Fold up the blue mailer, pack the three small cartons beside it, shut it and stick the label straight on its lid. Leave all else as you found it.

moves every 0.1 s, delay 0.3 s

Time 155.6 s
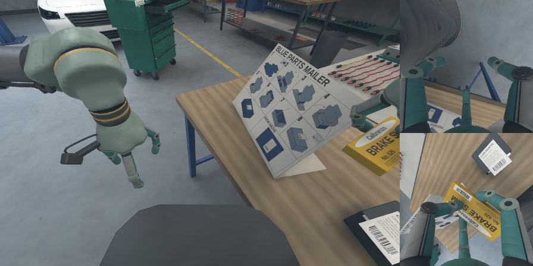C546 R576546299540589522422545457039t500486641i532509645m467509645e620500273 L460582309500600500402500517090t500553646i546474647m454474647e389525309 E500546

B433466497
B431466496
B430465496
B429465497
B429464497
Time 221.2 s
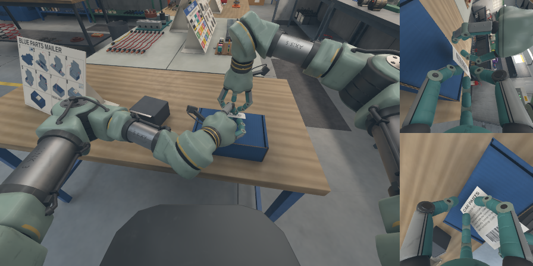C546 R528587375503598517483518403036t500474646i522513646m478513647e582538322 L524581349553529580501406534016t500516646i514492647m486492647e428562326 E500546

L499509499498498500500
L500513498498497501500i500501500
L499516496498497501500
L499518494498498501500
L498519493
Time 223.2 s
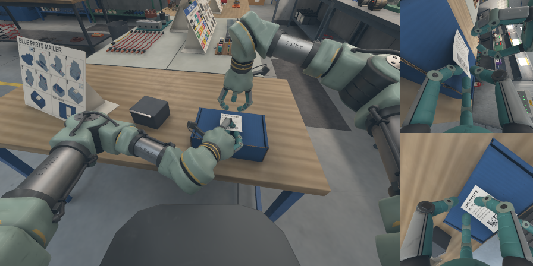C546 R528587375503598517483518403036t500474646i522513646m478513647e582538322 L523592346550533580501407537016t500516646i514491647m486492647e429572325 E500546

hold
hold
R500504499
R500509498
R500518498500501500500
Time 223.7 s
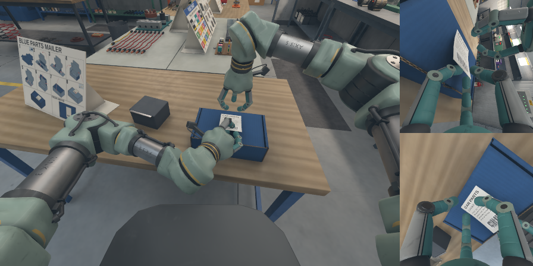C546 R528587375503598517483518403036t500474646i522513646m478513647e582538322 L523592346550533580501407537016t500516646i514492647m486492647e429572325 E500546

R500523498
R500524498
R500520498 Li500500499
R500515498
R500510498
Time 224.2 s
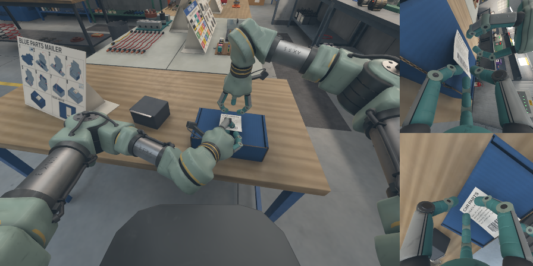C546 R528591374503598517482518403036t500474646i522513646m478513647e583541323 L523592346550533580501407537016t500516646i514492647m486492647e429572325 E500546

hold
L499499499
Ri501501501
Rm500502501 Li499500500
R500505500 Li499500500
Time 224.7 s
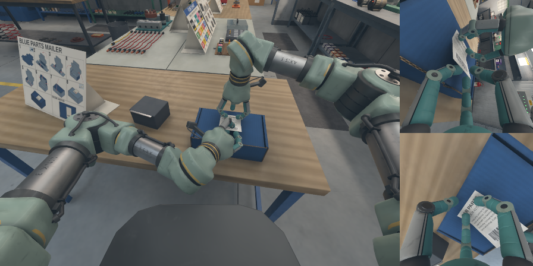C546 R528596374503598518482518403035t500474646i522512646m478512646e583545323 L523592347550533580501407537016t500516646i515492646m486492647e429572325 E500546

Ri501502502m500503501
Li499501500
hold
Ri501502502m499503501 L500499499
Ri501503502m499504502 L500499498
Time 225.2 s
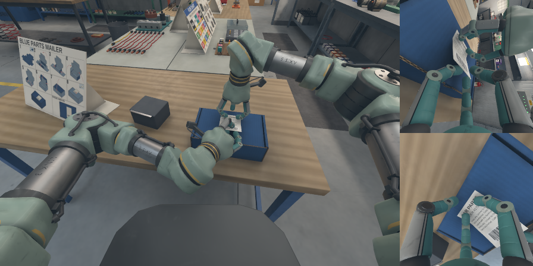C546 R528596374503598517482518403035t500474646i522512646m478512646e583545323 L523592347550533580501407537016t500516646i514492646m486492647e429572325 E500546

L500499497
hold
Ri502503502 L499498497
L499498496
L499498496
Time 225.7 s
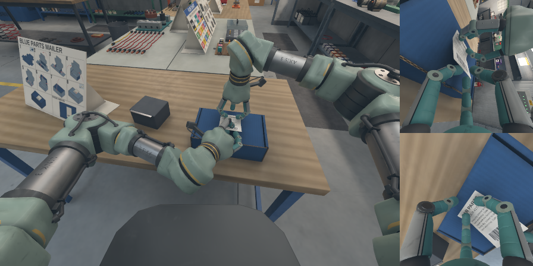C546 R528596375503598517482518403035t500474646i522513646m478512646e583544323 L523592347550533580501407537016t500516646i514492647m486492647e429572325 E500546

L499499496
Ri502503502
L499499497i500499500
Rm498504501 L499498496
L499498495
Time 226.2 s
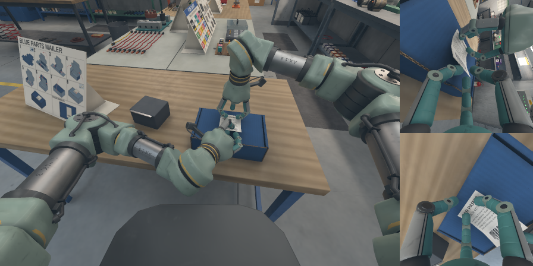C546 R528596375503598517482518403035t500474646i522513646m478512646e583544323 L523592345550533580501407537015t500516646i513492647m486492647e429573325 E500546

L499498494
Rm498504502
Ri503503503
hold
Rm498505502
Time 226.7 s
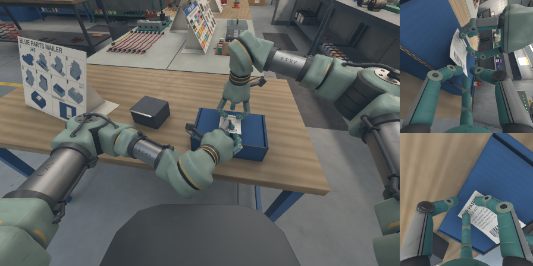C546 R528596375503598517482518403035t500474646i522513646m478513646e583544323 L522592344550533580501407537016t500516646i513492647m486492647e429573325 E500546

hold
hold
Ri504503502
hold
Rm497505501 L500499500
hold
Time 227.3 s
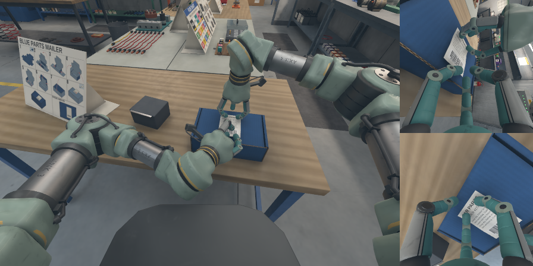C546 R528596375503598517481518403035t500474646i522513647m478513647e583544323 L522592344550533580501407537016t500516646i513492647m486492647e429574325 E500546

hold
Ri505503502
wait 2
R499506495t500492500i513507501m490508500 L492495500t500509500i508496500m492496500
R498505490i514508501m488509500 L482490502t500517500i515492500m485491500
R497504482i515509501m487509501e506509498 L465481506t500524500i521488500m479488500
R496503475i514509502m488508502 L452475511t500521500i520489500m480489500e443466492
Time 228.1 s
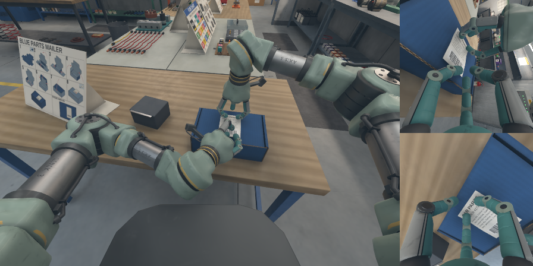C546 R528596375503598517481518403036t500474646i522513647m478514647e583544323 L522592344550533580501407537016t500516646i514492647m486492647e429574325 E500546

R494503469i512509502 L442472518
R494504466 L438471525m493496500
R494504465i506508501 L436472528
R494505465i503507501m498504501 L436472528
R494505465i501506501m500503501 L435471523
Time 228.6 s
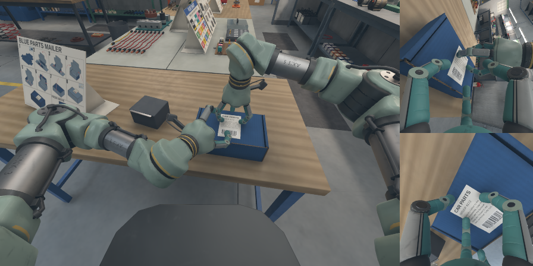C546 R527596368503598518482518403058t500466646i535517646m466519646e585545322 L508585347550533580501407537071t500544646i537479647m462479647e415565323 E500546

R494505466i499505501m501502501 L436470518
R495505471i497505502m502502501 L445474512
R497504477499500500500i497505502 L457479508
R498499485498500500500i496505502m501503501 L474487504
R501493491m501502501
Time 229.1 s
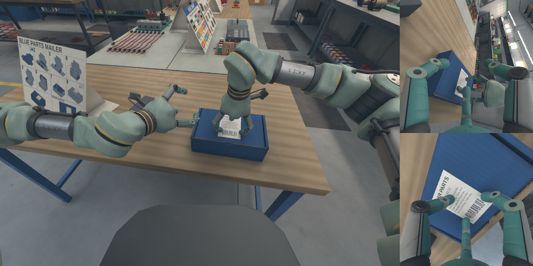C546 R525596356503598518482518403058t500466646i536518646m467518646e588546321 L483575357550533580501407537073t500545646i539478647m461478647e387552309 E500546

R507483494496500501500i498506501m502502501
R516472494496500501500i499502500m502498500
R531465489494500501500i499496499m502497499
R545463484494500501500i499495499m501497499
R556463480493500501500i499495499
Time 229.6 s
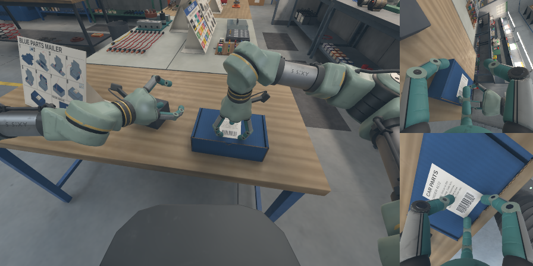C546 R524595351503599516482516403057t500466646i531522648m469521647e589545321 L474571359550533580501407537073t500545646i539478647m461478647e376547299 E500546

R561464479493500502500
R563465478493500502500
R561466479493500501500
R552471482494500501500
R540477486495500500500
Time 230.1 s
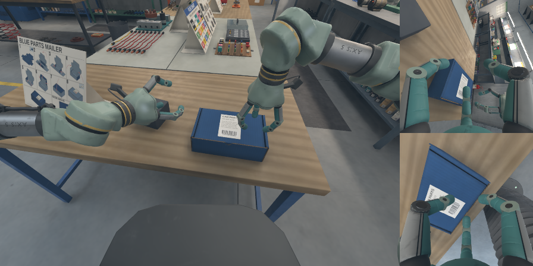C546 R540582346502600508482508402052t500466646i529517647m470518647e602537313 L474571359550533580501407537073t500545646i539478647m461478647e376547299 E500546

R524486490
hold
hold
hold
R500499499500500500500
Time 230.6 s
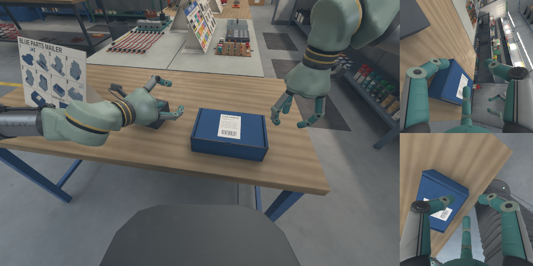C546 R559572340500600501482501402052t500466646i529517647m470517647e615531301 L474571359550533580501407537073t500545646i539478647m461478647e376547299 E500546

hold
hold
hold
hold
hold
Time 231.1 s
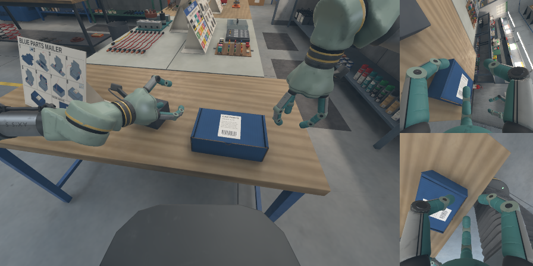C546 R560572339500600500482500402052t500466646i529517647m470517647e615530300 L474571359550533580501407537073t500545646i539478647m461478647e376547299 E500546

hold
hold
hold
hold
hold
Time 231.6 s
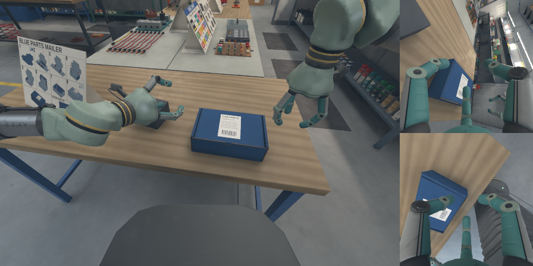C546 R560572339500600500482500402052t500466646i529517647m470517647e615530300 L474571359550533580501407537073t500545646i539478647m461478647e376547299 E500546

done
